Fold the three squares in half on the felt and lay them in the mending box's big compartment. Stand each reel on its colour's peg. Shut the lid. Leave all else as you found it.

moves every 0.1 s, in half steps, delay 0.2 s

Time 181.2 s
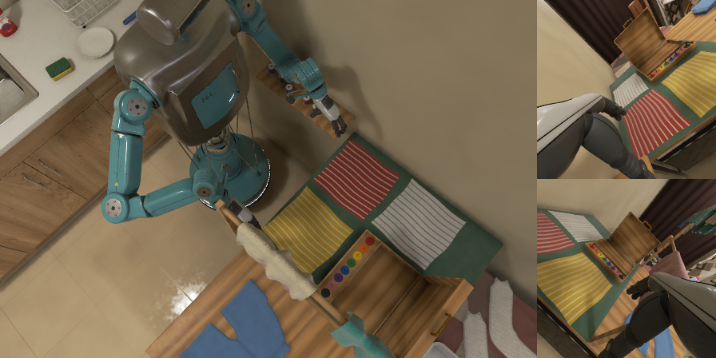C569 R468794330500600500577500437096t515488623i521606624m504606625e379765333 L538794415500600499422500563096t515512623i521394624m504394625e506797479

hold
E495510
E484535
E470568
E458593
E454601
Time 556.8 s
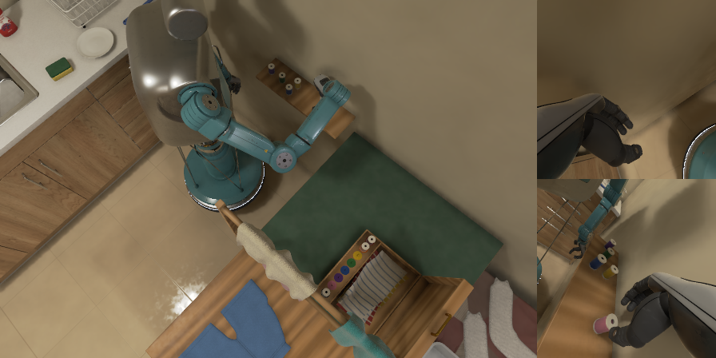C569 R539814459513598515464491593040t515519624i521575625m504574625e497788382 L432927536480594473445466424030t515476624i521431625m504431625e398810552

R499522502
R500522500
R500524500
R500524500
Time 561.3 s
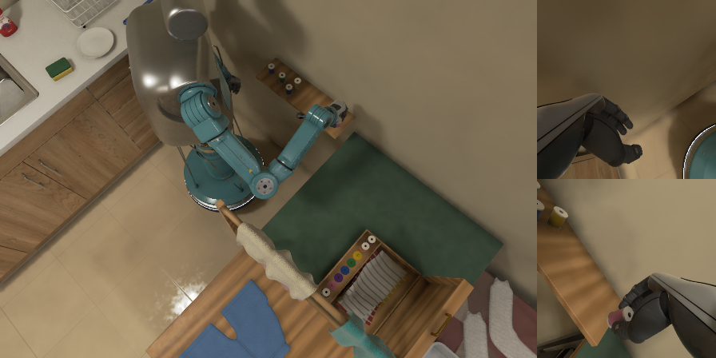C569 R552813427518598496562492578020t515528624i521563625m504562625e482790360 L432927536480594473445466424030t515476624i521431625m504431625e398810552

R525500459500538500500
R525500459498538499500
R525500459498536499500
R525498455500536500500
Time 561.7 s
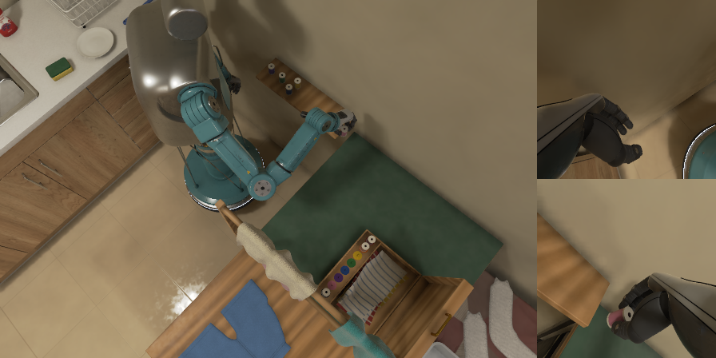C569 R557813417517598491581491557020t515528624i521563625m504562625e481791360 L432927536480594473445466424030t515476624i521431625m504431625e398810552

R523498454500538500500
R521500454500538500500
R521500452498538499500t500509498m500494498
R518500447498532499500
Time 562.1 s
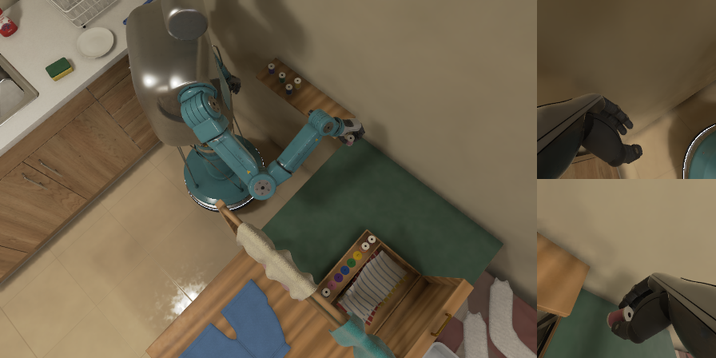C569 R563813406513598486595491529020t515528624i521563625m504562625e481792361 L432927536480594473445466424030t515476624i521431625m504431625e398810552

R516500442500528500500
R510502432500526500500
R507504427500526500500
R503504420498526499500
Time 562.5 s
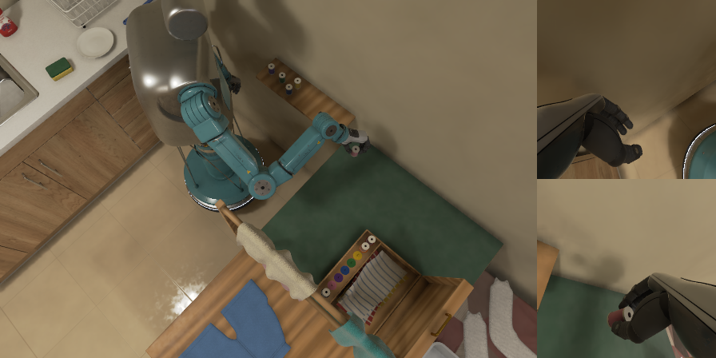C569 R566813393510598484599491507020t515528624i521563625m504562625e481791359 L432927536480594473445466424030t515476624i521431625m504431625e398810552

R500504421498524499500
R499502450500514500500
R498502483
hold
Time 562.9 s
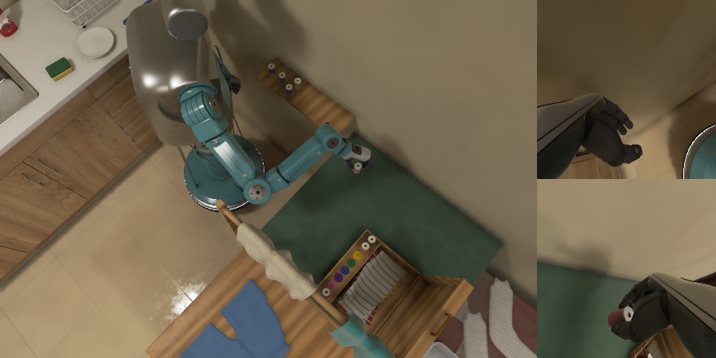C569 R566814379507598482599491491020t515528624i521563625m504562625e478790355 L432927536480594473445466424030t515476624i521431625m504431625e398810552

R500500500498500499500
hold
hold
hold
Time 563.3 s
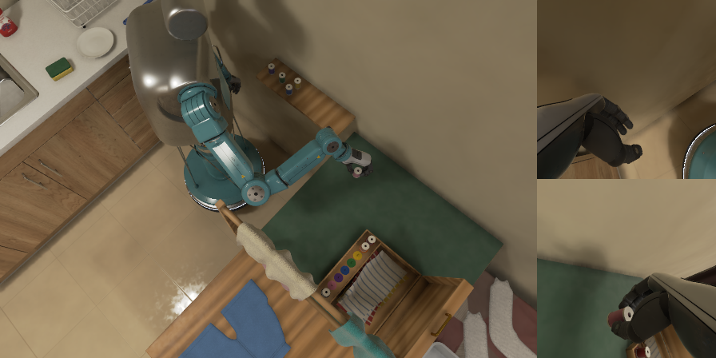C569 R566814378507598482599491491020t515528624i521563625m504562625e477790355 L432927536480594473445466424030t515476624i521431625m504431625e398810552

Re499520520
Re498538539
R499500502e498542547
Re499538551
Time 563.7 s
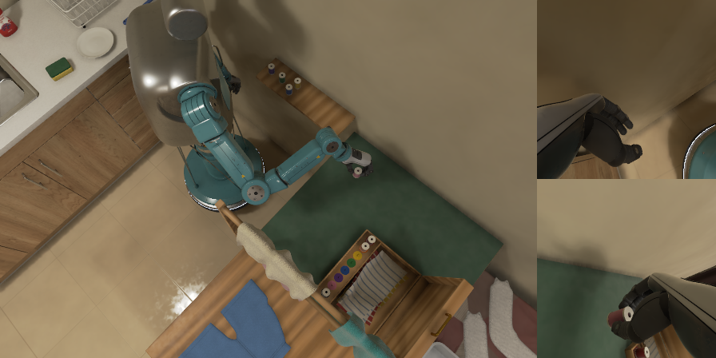C569 R566814378507598482599491491020t515528624i521563625m504562625e477794359 L432927536480594473445466424030t515476624i521431625m504431625e398810552

R500500500e499534549
Re500520529
hold
hold
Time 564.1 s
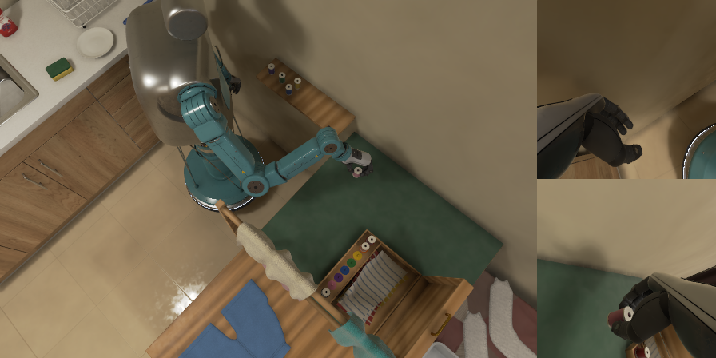C569 R566814378507598482599491491020t515528624i521563625m504562625e477800367 L432927536480594473445466424030t515476624i521431625m504431625e398810552

R494502459500510500500
R490504421500520500500
R488504406500522500500
R489504408500522500500m500494497
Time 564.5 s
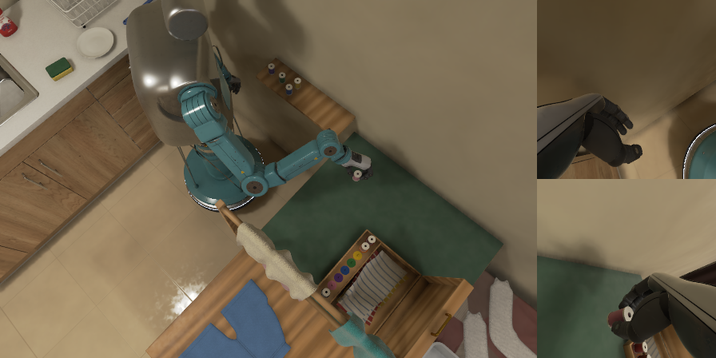C569 R565814370506598481598491484020t516528624i521563625m504562625e475800365 L432927536480594473445466424030t515476624i521431625m504431625e398810552

R488506412500522500500
R486506413500522500500t501510498i500497499
R486508413500522500500
R485510415498524499500
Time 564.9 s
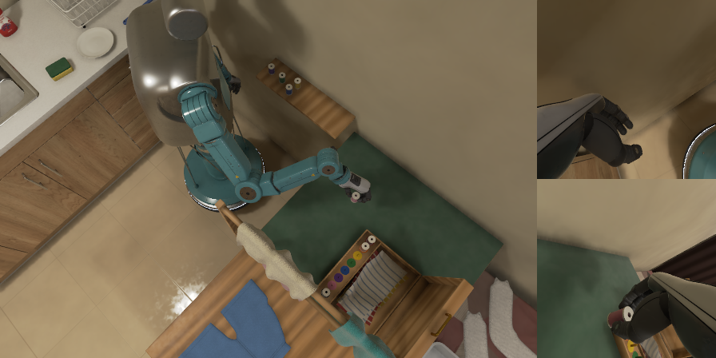C569 R561816348502598481594491467019t516528624i521563625m504562625e471798359 L432927536480594473445466424030t515476624i521431625m504431625e398810552

R486510420498524499500
R484510421500522500500
R484510421500522500500
R483510423498522499500t498510498
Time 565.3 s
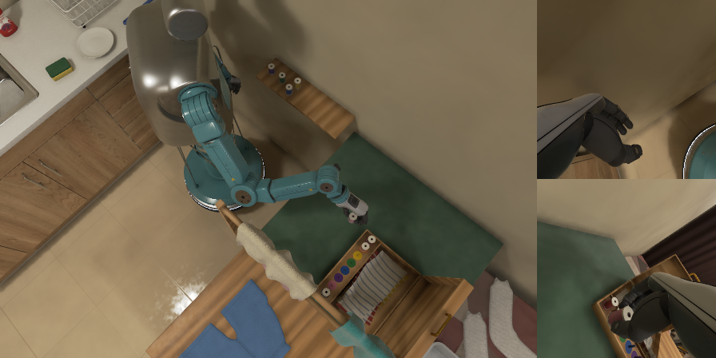C569 R558818333499598481588491453019t517528625i522563625m504562625e469797356 L432927536480594473445466424030t515476624i521431625m504431625e398810552

R482510427498522499500
R482510429500522500500
R481512431500524500500
R481512431500522500500
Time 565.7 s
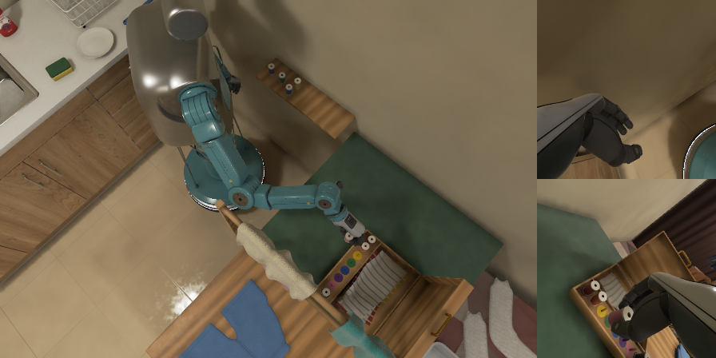C569 R554820315496598482577491437019t516528625i522563625m504562625e468795353 L432927536480594473445466424030t515476624i521431625m504431625e398810552

R480514435500516500500
R478514436498510499500
R477516438498508501500
R479518440499506502500
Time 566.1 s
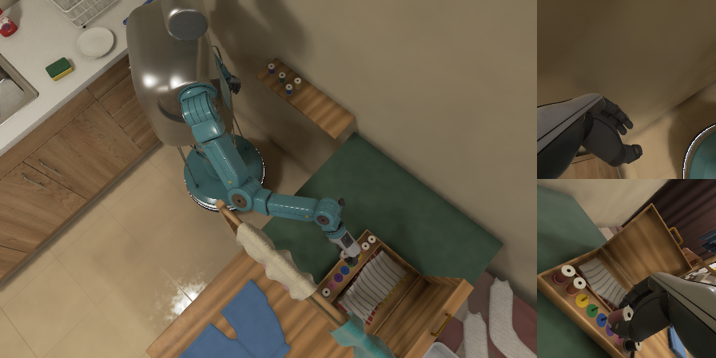C569 R549823301494598482570491429019t516528625i522563625m504562625e468793351 L432927536480594473445466424030t515476624i521431625m504431625e398810552

R478518442500506500500
R478518444498506499500
R477520446498508499500
R478520451500508500500
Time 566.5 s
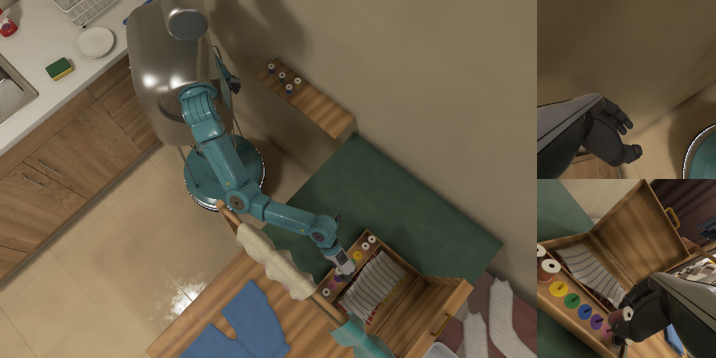C569 R545827290493598482567492426019t516528625i522563625m504562625e467790348 L432927536480594473445466424030t515476624i521431625m504431625e398810552

R486512469
hold
hold
hold
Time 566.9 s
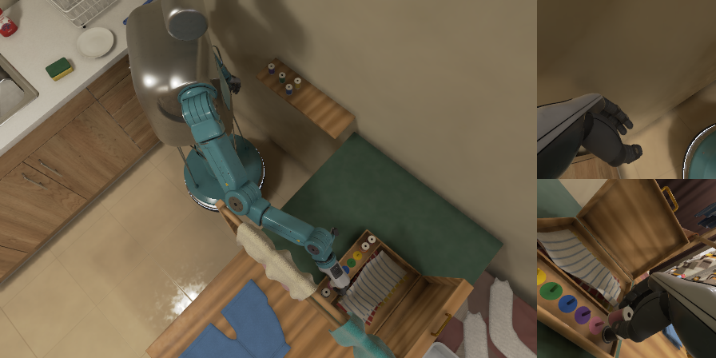C569 R542830283492598483565492424019t516528625i522563625m504562625e467789347 L432927536480594473445466424030t515476624i521431625m504431625e398810552

R500508500
R500516500
R500518500
R500518500
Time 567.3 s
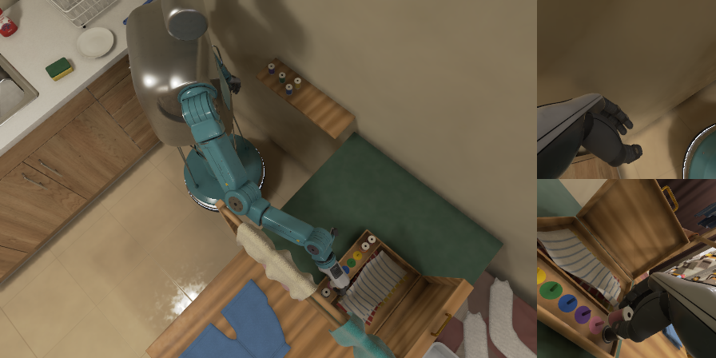C569 R542832283492598482565492424019t516528625i522563625m504562625e467789347 L432927536480594473445466424030t515476624i521431625m504431625e398810552

R500516500
R500516500
R500516500
R500514500
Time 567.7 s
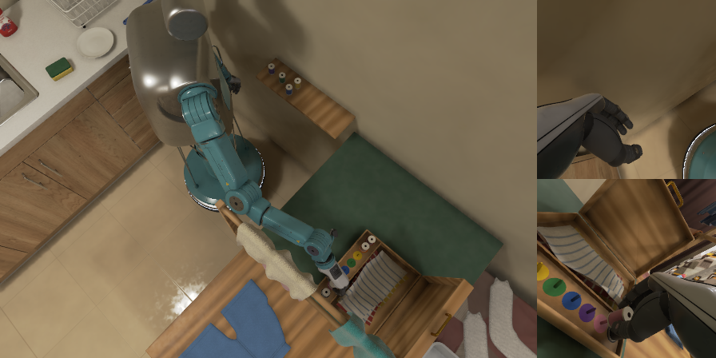C569 R542835283492598483565492424019t516528625i522563625m504562625e468789348 L432927536480594473445466424030t515476624i521431625m504431625e398810552

R500514500
R500514500
R500512500
R500510500
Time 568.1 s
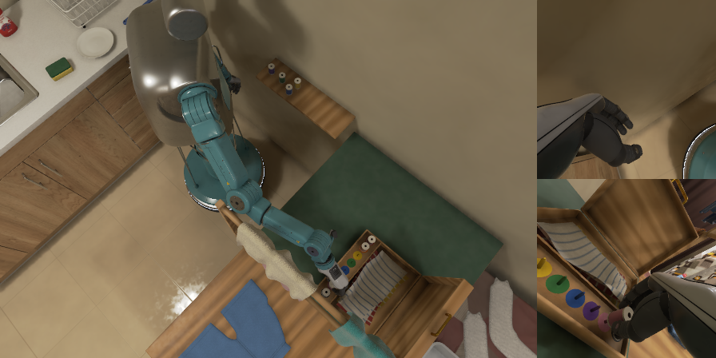C569 R542838283492598482565492424019t516528625i522563625m504562625e468790349 L432927536480594473445466424030t515476624i521431625m504431625e398810552

R500506500
hold
hold
R500506500
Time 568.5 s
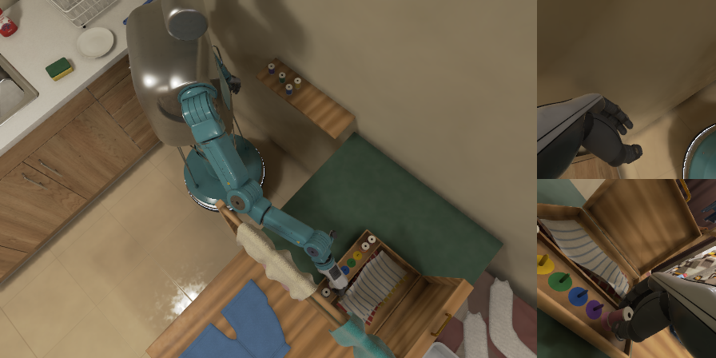C569 R542839283492598482565492424019t516528625i522563625m504562625e468790349 L432927536480594473445466424030t515476624i521431625m504431625e398810552

R500512500
R500516500
R500514500
R500508500
hold
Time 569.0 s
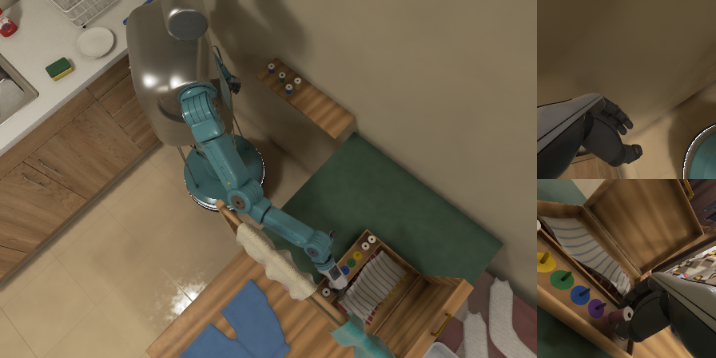C569 R542842283492598482565492424019t516528625i522563625m504562625e469790349 L432927536480594473445466424030t515476624i521431625m504431625e398810552

hold
Rt500505499i500499500m500497499
Rt500499500i500499500m500499500
Ri500501500m500501500
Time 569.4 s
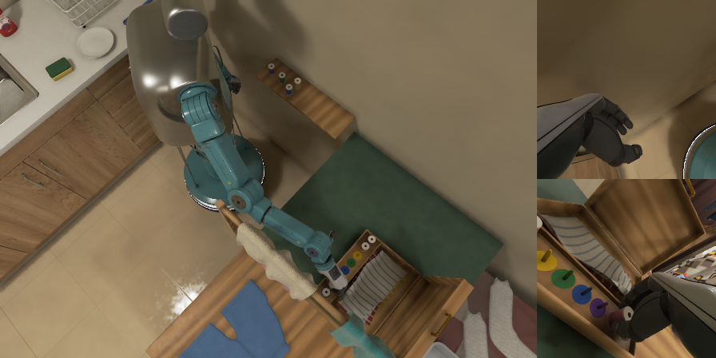C569 R542842283492598482565492424019t515528625i522563625m504562625e469790349 L432927536480594473445466424030t515476624i521431625m504431625e398810552

Rt500498500i500502500m500502500
R500502500t500498500i500503500m500502500
Rt500497500i500503500m500503500
Rt500494500i500507500m500508500
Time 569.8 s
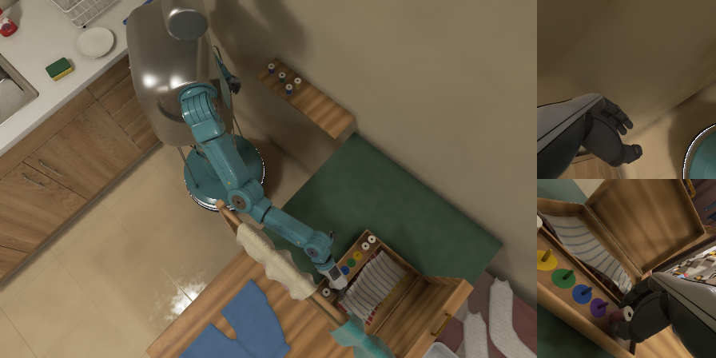C569 R542842283492598483565492424024t516526625i522566625m503564625e469790349 L432927536480594473445466424030t515476624i521431625m504431625e398810552

hold
hold
Rt500499499m501502500
hold
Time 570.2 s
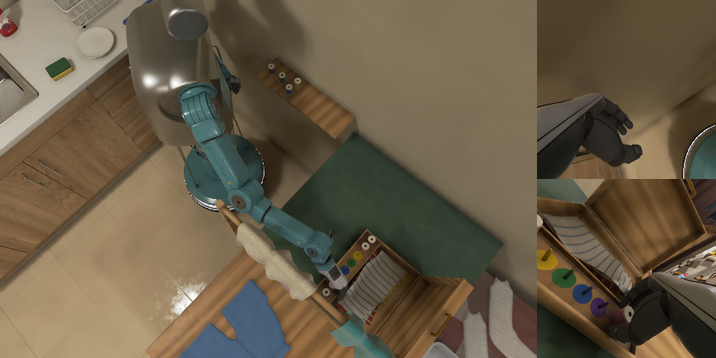C569 R542842283492598482565492424036t515521625i522572625m503572625e469790349 L432927536480594473445466424030t515476624i521431625m504431625e398810552

hold
R500492500
R500480500
R500472500
R500470500
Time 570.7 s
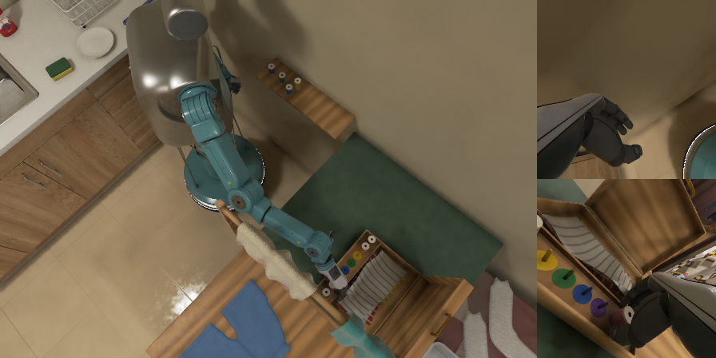C569 R542840283492598482565492424037t515520624i522572625m504572625e469790349 L432927536480594473445466424030t515476624i521431625m504431625e398810552

R501468498
R501468498
R500476500
hold
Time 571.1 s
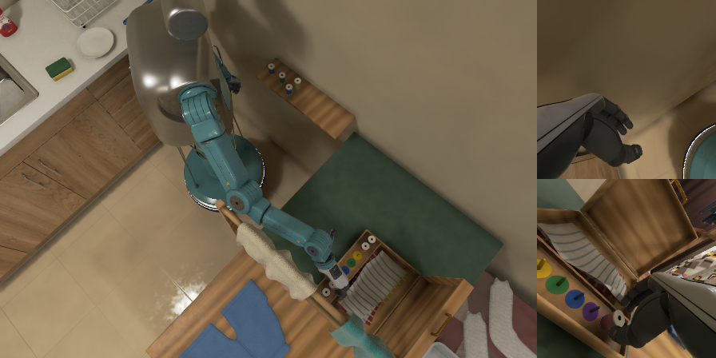C569 R542834283492598482565491424037t515520624i522572625m504572625e468789348 L432927536480594473445466424030t515476624i521431625m504431625e398810552

R500498500
hold
hold
R507486529500492500500
R513472559500486500500
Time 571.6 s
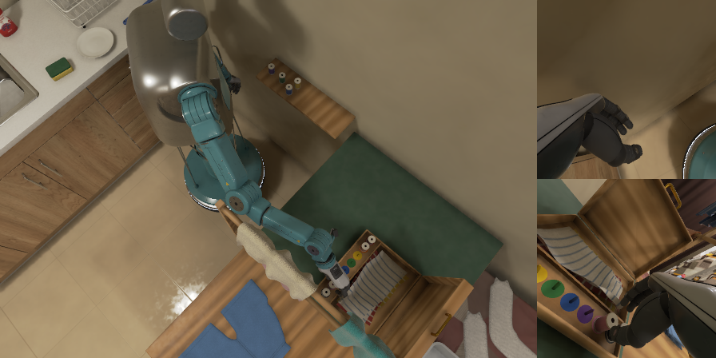C569 R542832283492598482565492424037t515520624i522572625m504572625e468789347 L432927536480594473445466424030t515476624i521431625m504431625e398810552

R516468573502482501500
R516468573502482501500
R515474574502482501500
R515476576502482501500m500501500e486510505
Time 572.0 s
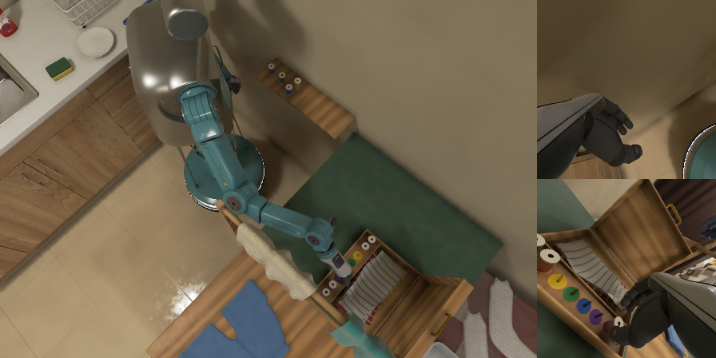C569 R545827295494598482572492431037t515520624i522573625m504573625e464793349 L432927536480594473445466424030t515476624i521431625m504431625e398810552

R512480580504478501500
R513480582504476501500i499501500
R514484587504474499500
R517484590504474499500
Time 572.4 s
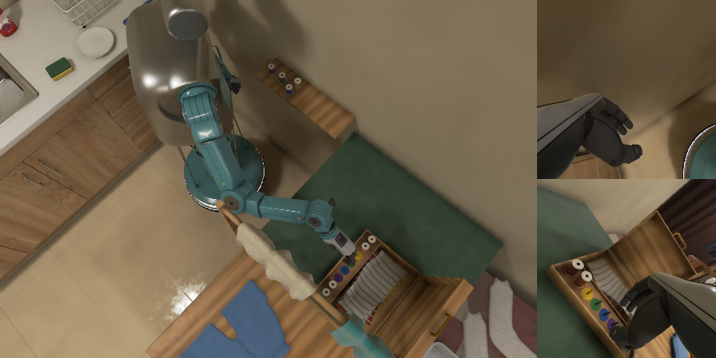C569 R548821314497598482583493444037t515520624i522573625m504573625e461796351 L432927536480594473445466424030t515476624i521431625m504431625e398810552

R516484593504474499500
R518482596504474499500t500499501
R519484598504474501500
R519486598504474501500t500499500m500501500
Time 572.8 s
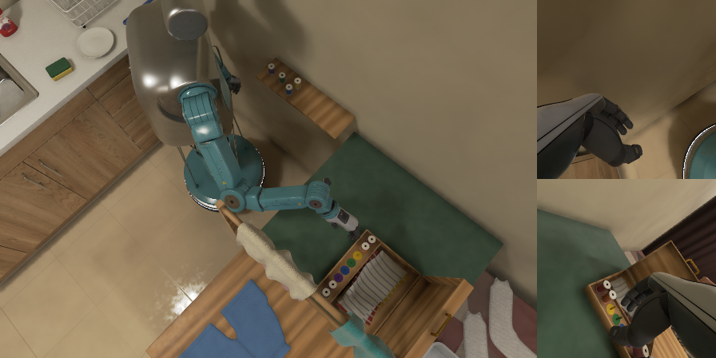C569 R552818334501599485592493461038t515520624i521573625m504573625e462798353 L432927536480594473445466424030t515476624i521431625m504431625e398810552

R517486600502474499500i500501501
R516486602504474499500
R514486601504474499500
R512488601504474499500
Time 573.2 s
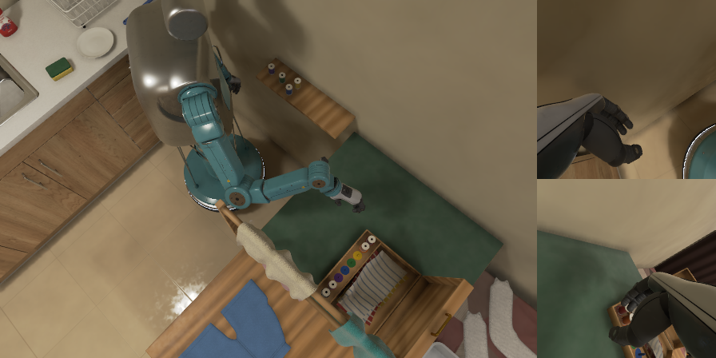C569 R556815353504599486597493477040t515519624i521574625m504574625e466799357 L432927536480594473445466424030t515476624i521431625m504431625e398810552

R508488600504474499500
R507490597504474499500t500499500m500501500
R505490597504474499500
R502490594504474499500i500501499
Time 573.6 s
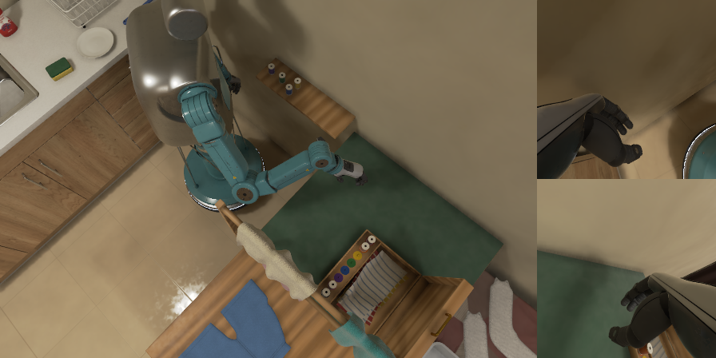C569 R558812375507599490600493496040t515519624i521574626m504574625e471800362 L432927536480594473445466424030t515476624i521431625m504431625e398810552

R496492590502474499500i500501500
R491494587502474499500
R486494583504474499500
R481494580504474501500
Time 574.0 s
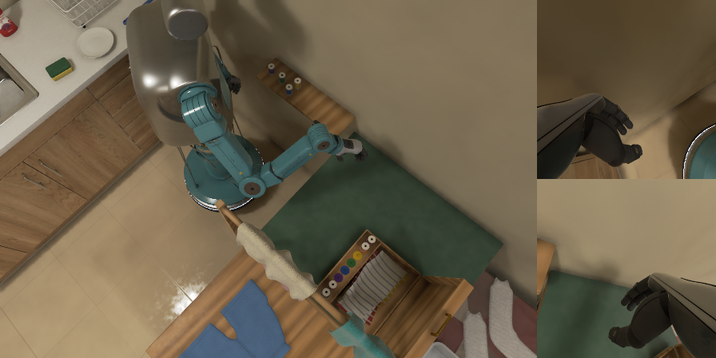C569 R558810397509599494598492518042t515519624i521575626m504575625e475801368 L432927536480594473445466424030t515476624i521431625m504431625e398810552

R476496574504474501500
R471498569504474499500
R463498567502476499500
R455498567500478500500
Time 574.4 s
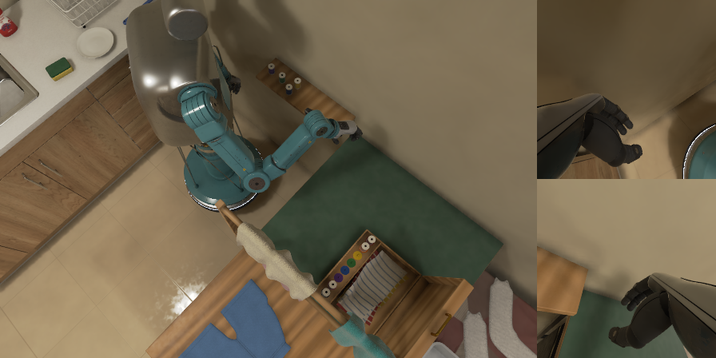C569 R554809412510599497594492534042t515518624i521575626m504575625e476803372 L432927536480594473445466424030t515476624i521431625m504431625e398810552

R451498568500478500500
R448500569502478501500
R446500570501478502500
R441500571499478502500
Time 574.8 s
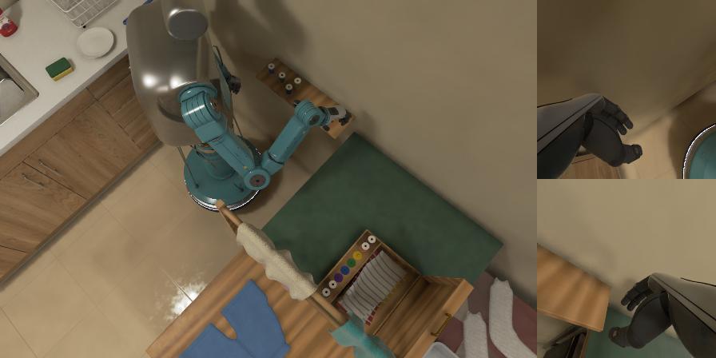C569 R545809427511599499586491549042t515518624i521575626m504575625e475805376 L432927536480594473445466424030t515476624i521431625m504431625e398810552

R439498575500478500500
R437498574500478500500
R437498574502478501500
R437500574502478501500
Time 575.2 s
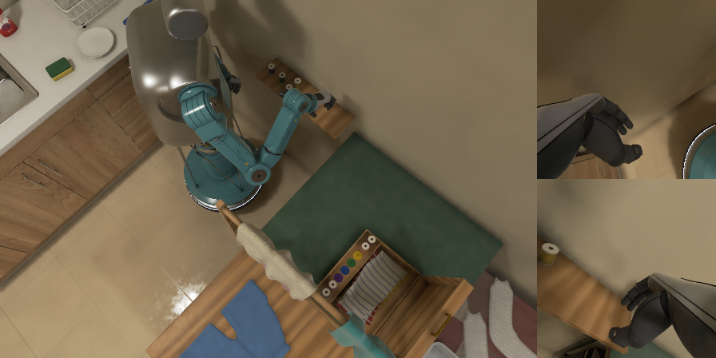C569 R530809444511599501576491564042t515518624i521575626m504575625e475808382 L432927536480594473445466424030t515476624i521431625m504431625e398810552

R437500572499478502500
R437498572499478502500
R440498569500478500500
R441500567502478501500e491508547
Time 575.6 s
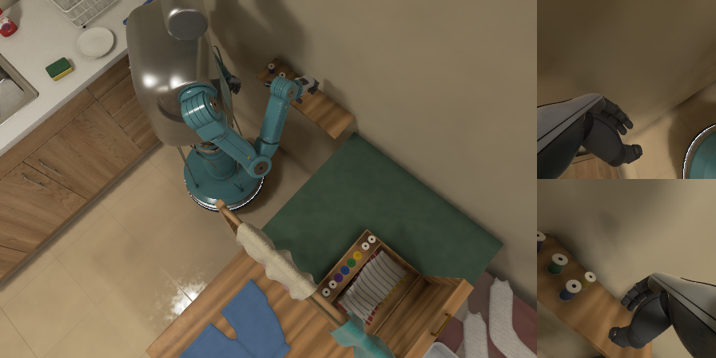C569 R518809458510599503566492575042t515518624i521575626m504575625e475809391 L432927536480594473445466424030t515476624i521431625m504431625e398810552

R446500564502478501500e499504541
R448500561500478500500e517492527
R454500556500478500500e526484519
R459500553501480502500e531480515
